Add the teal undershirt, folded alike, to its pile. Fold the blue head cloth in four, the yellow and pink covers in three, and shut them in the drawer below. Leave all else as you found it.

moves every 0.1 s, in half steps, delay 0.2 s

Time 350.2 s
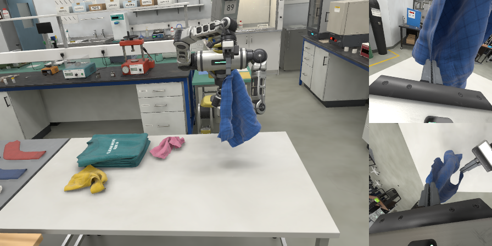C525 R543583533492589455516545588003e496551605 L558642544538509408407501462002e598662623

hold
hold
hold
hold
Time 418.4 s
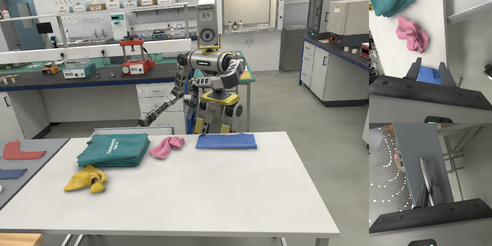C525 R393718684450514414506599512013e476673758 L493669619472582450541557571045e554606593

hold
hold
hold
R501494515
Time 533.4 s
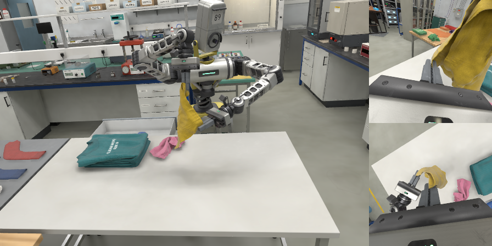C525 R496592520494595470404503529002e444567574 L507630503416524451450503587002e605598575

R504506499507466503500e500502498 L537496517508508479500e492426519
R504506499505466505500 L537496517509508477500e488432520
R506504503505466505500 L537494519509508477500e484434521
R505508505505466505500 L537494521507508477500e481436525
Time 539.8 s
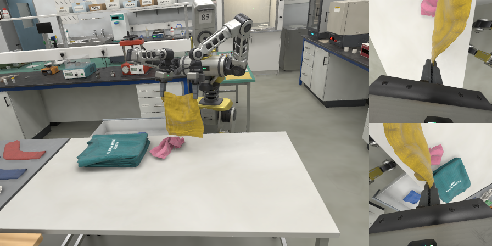C525 R459621596479597487456479413002e421576654 L503621574490598481544521587002e570540608

L502502498 B492500477
R503500496 L503502496 B496500491
R501502496 L503500496 B495500506
B489500522
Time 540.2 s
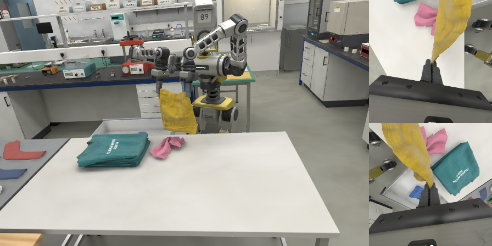C525 R455621605478597490450479416002e421575665 L497621580489598482551521584002e567540609

B480499537
R504498503 B471499550
R504498503 L502498502500498500500 B465498561
R504498501 B461498568
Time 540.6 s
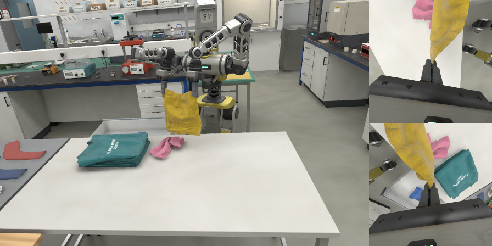C525 R467621604479597488458480411002e428576661 L511621583491598482542521588002e578540619

L502500500 B460497571
B461497569
B464498564
R498500500498498500500 B470499554
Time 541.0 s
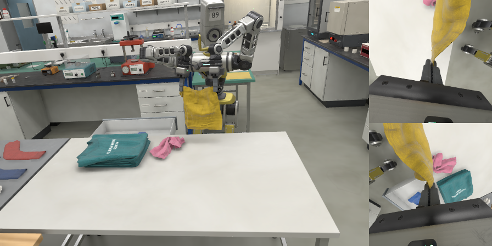C525 R490621607481597484475480405002e439575656 L537621594494598480525521595002e594540639

B477499542
R496502497500500500500 B485499527
L496500499 B494499511
R496502499 L496500499500500500500
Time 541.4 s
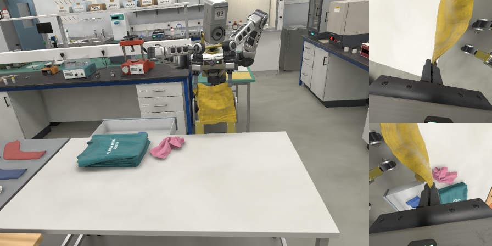C525 R509621613484597480491479403002e452575653 L557621608497598479510521597002e608540664

L496502497
hold
hold
hold
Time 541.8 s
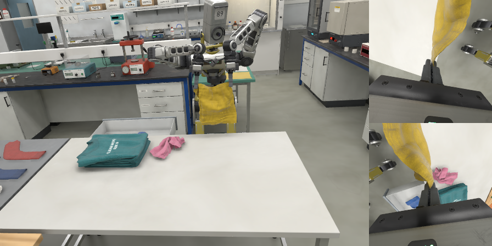C525 R508621612484597481491479403002e452576653 L557621607498598480510521597002e608540664

hold
hold
hold
hold
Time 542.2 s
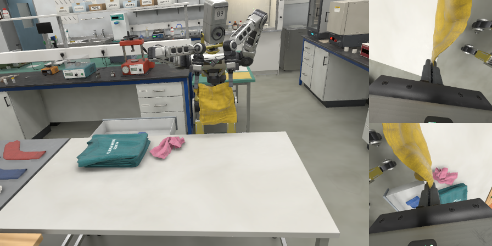C525 R508621612484597481491479403002e452576653 L557621608497598479510521597002e608540664

hold
hold
hold
hold
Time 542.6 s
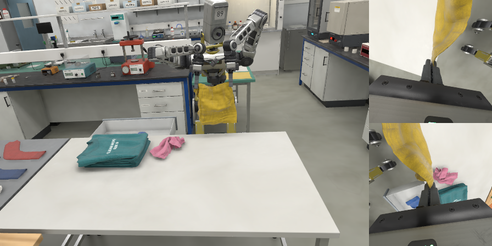C525 R508621612484597481491479403002e452576653 L557621608497598479510521597002e608540664

hold
hold
hold
hold
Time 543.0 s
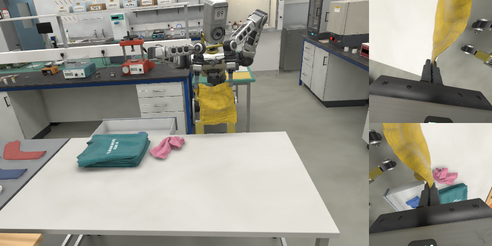C525 R508621613484597481491479403002e452576653 L557621608497598479510521597002e608540664

hold
hold
hold
hold
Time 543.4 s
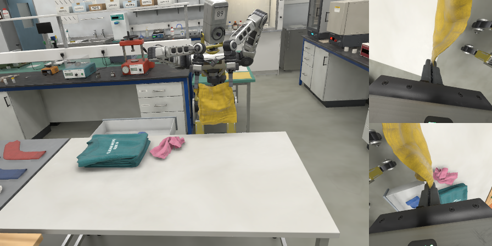C525 R508621613484597481491479403002e452576653 L557621608497598479510521597002e608540664

hold
hold
R502502513502500500500 L506502513502500500500e515504497
R505504527506500499500 L511504527506500499500e529508496
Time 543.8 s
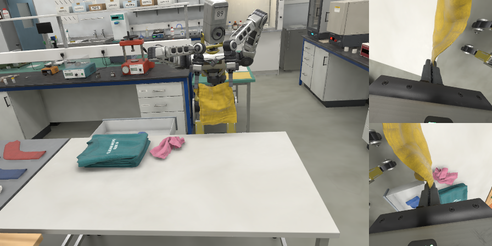C525 R508621613484597481491479403002e452576653 L557621608497598479510521597002e608540664

R508506540511500498500 L517508538511500498500e538512495
R507512546513500498500 L519512547513500498500e542514494
R507518546515500499500 L519518547513498498500e540518492
R506522544515500499500 L518522542513498498500e537520487
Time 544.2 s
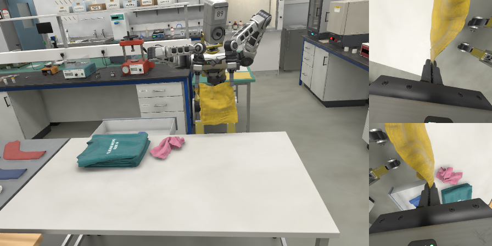C525 R510622619485598486491484402002e451576653 L560622614498599484510516598002e613541664

R505526536510500500500 L516526534513500498500e532524482
R503530529506502499500 L513530527508500500500e528524481
R503536525506500499500 L512538523504500499500
R502544521504500499500 L510544520504500499500
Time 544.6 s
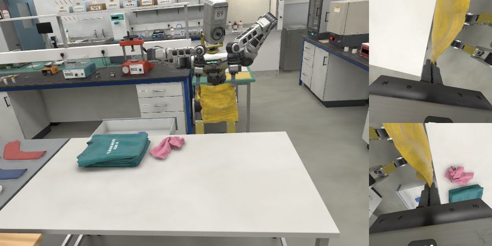C525 R511627627485599494490492401002e451577653 L563627622499600493510507599002e621545661

R500550518 L509548518
R501552515502500500500 L508552514502500500500
R502552511 L506552511502500500500
R501552504502500498500 L505552507
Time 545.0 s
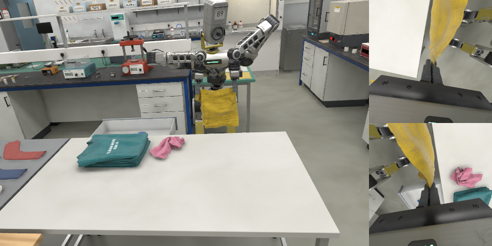C525 R511638632486599497490495401002e449583652 L566638627500600495510505599002e623549657

R500554500502500498500 L502552500502500500500
R500554498 L498554498
R501552496e505520493 L499554496
R499548496 L501550494
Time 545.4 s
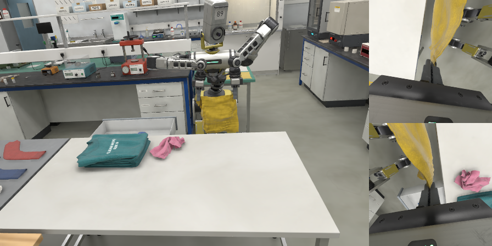C525 R511649633486599498490497401002e449588651 L566648627499600497510504599002e621551654

R498542491498500500500 L500542492498500500500
R499536485 L499536485
R497530473496500501500 L497530473496500501500
R495526460494500501500 L495524460494500501500
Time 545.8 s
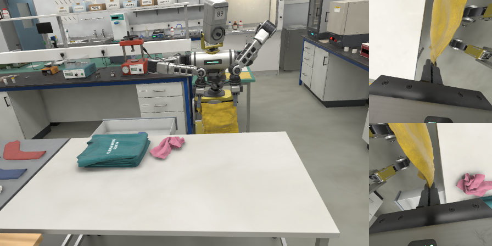C525 R511658631486599498490496401002e449592649 L566659626500600496510504599002e616554649

R495522450494500501500 L495522452494500501500
R494520446494500501500 L494520446494500501500e497530475
R496520448494500501500 L496520446494500501500e507540473
R495520450494500501500 L496518448e511544474
